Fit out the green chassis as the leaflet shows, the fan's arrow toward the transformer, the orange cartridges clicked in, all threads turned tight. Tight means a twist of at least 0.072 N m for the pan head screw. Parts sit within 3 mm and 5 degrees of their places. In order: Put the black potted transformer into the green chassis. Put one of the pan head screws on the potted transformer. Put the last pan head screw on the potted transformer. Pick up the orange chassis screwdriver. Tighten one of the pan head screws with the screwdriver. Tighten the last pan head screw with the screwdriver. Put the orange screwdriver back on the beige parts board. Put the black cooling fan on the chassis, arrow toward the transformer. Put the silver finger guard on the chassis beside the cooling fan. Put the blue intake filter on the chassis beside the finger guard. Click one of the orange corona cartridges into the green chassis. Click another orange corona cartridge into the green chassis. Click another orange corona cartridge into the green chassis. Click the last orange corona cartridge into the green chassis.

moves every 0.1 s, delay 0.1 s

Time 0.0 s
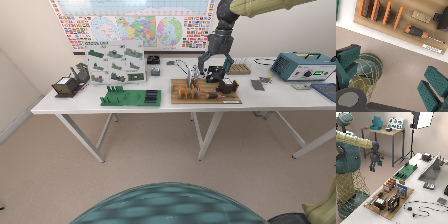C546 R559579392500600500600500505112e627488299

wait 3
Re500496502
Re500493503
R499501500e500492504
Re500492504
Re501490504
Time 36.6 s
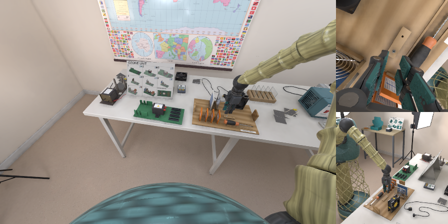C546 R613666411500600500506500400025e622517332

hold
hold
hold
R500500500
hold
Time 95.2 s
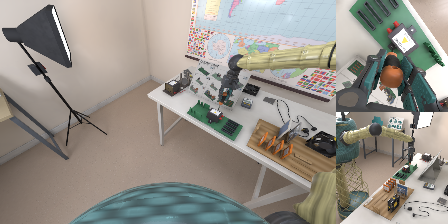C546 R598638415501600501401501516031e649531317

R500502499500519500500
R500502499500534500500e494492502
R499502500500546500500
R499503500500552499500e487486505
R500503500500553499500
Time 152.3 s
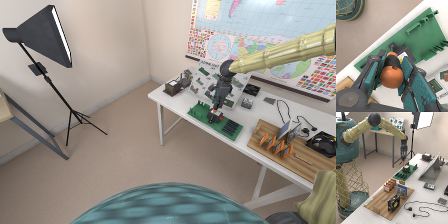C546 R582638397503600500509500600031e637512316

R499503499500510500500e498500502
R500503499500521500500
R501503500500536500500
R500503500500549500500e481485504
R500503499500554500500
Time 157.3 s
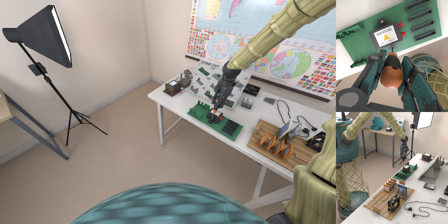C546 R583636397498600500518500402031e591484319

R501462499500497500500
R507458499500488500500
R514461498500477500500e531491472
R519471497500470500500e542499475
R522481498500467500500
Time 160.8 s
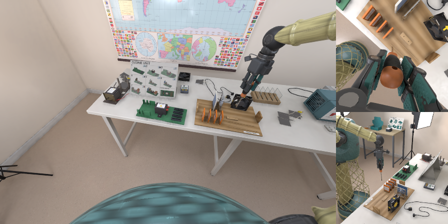C546 R613602393498600500597502526031e644495287

hold
hold
hold
hold
hold
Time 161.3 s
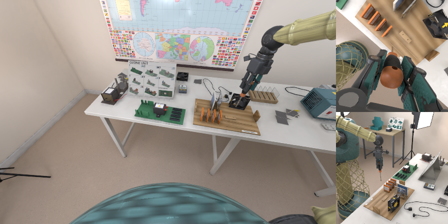C546 R613602393498600500597502526031e643494288

R499500500
hold
hold
R503505499498495498500
R507512499496490495500
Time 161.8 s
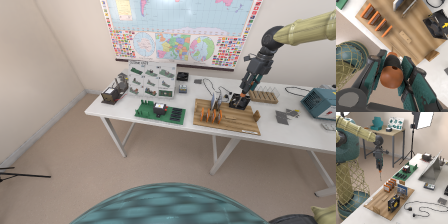C546 R613602393499600500596501527031e643495288

R512522499493482492500
R517529498490475488500
R520534497488471486500e486509531
R521535497488470486500
R521535497488470486500
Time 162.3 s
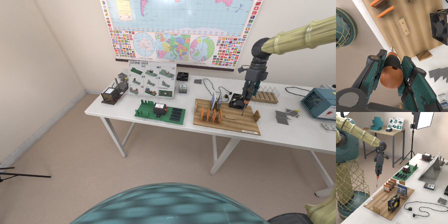C546 R622617392521597486576493564031e637499302

R521534497488469486500
R521534497488470486500e482509528
R519531498489472487500e484509526
R515524498492478490500e486507520
R509515499495486493500e490504512
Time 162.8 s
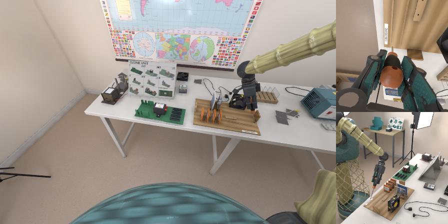C546 R633636391551585486530498595031e628503316

R504507498498493497500e495502506
R500500499e498499501
R499498500500500500500
R499499500
R499500500500500499507
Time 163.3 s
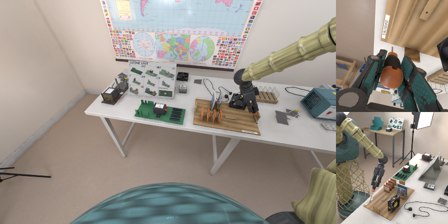C546 R635638391556582488521500598031e627504318

R499506499
R500512499
R500518499e502511508
R499522499500500501500
R495523500501500504500
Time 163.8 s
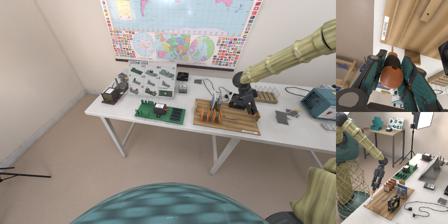C546 R635645390556582488521500598032e627508322

R489521501502500508500
R485519502503500511500
R484520502503500513500e524517494
R485521503503500513500e526519492
R487522503503500513500
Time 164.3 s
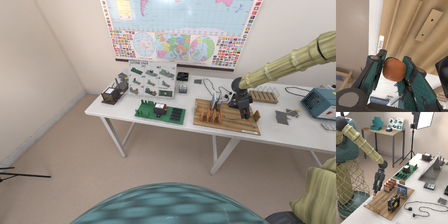C546 R629656392542590491521500598032e635516321

R487522503503500514500
R488521502503500513500
R490522501503500513500
R492523501503500513500e527526490
R494524501503500513500
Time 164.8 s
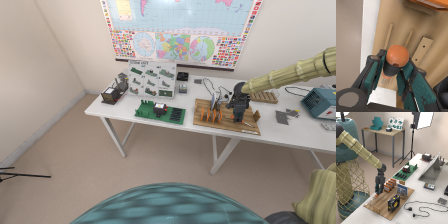C546 R623669393520598495521500598032e647527318

R496523501504500513500
R497520500503500511500
R498515500502500508500
R498508500
hold
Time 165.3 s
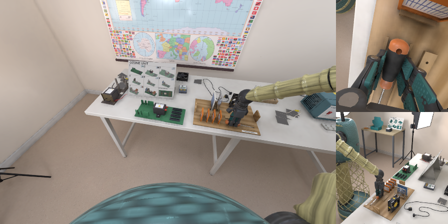C546 R621680393501600499521500598031e655538314

hold
R499499500
hold
hold
hold
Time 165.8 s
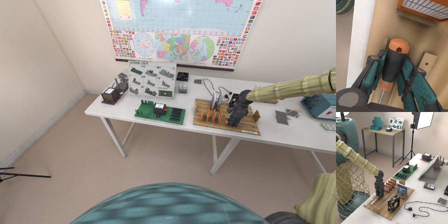C546 R621680393501600500521500598031e655538314

R499500499500500500515
hold
hold
R500499500
hold
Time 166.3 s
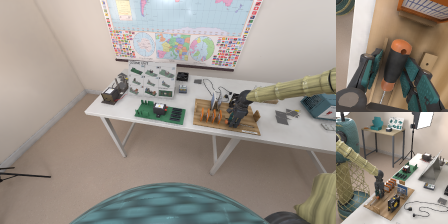C546 R621680393501600500521500598046e655538314

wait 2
R499496500
R499491499
R500480500
R502467503
R506459510e506488484
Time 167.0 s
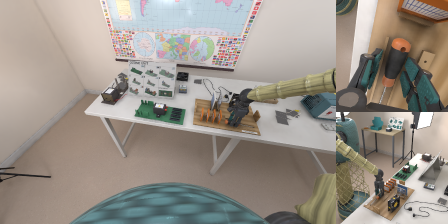C546 R622674393501600500521500598046e656534310

R510457517500501500503
R515461525500502500500
R519467532500503500504
R521473536500503500500
R522477539500503500500e493505513
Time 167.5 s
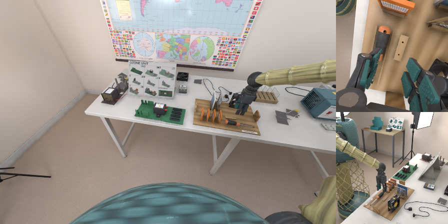C546 R630653406500600500525500597052e656530309

R524478539500503500500e492508516
R524479539501503500504e490507517
R523479539501503500500e487506519
R522479539501503500500e485507522
R520490535501503499500e486512523
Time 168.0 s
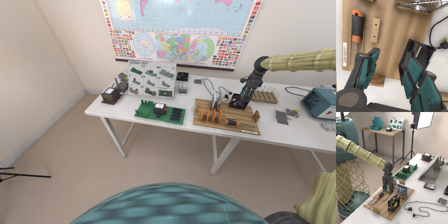C546 R643641427499600500530500595056e649535319

R516507528501502499500
R510516517
R504516506
R500509500
hold
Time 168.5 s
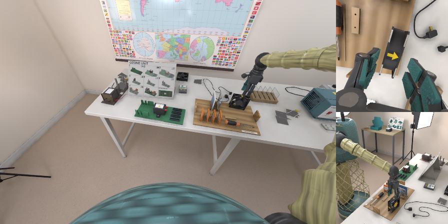C546 R649646437500600500532500595056e645542326

hold
R499500499500501500500
hold
hold
R499501500
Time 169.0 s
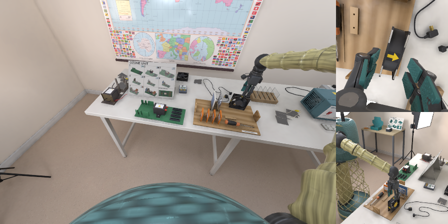C546 R649646437500600501533499594056e646542326

R499504500
R500511499
R501517499
R501520499
R500519500
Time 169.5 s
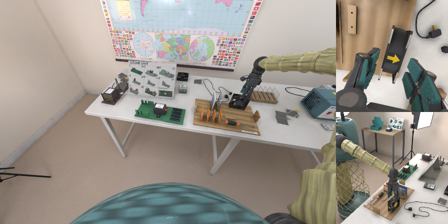C546 R650652437500600500533500594056e645545328

R499516499
R499512499
R499508499
R499506499
R499504500
